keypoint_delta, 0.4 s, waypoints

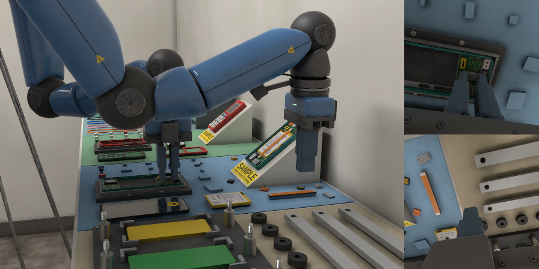R 181 225 752, 0 100 0, 23 0 -97, 0. L -73 289 901, 0 100 0, 97 0 25, 15. Base. Camera 314, 0 22 98, 100 0 0

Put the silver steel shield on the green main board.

R500500500499500504501500495 L500502500515500504486500496 B500500500
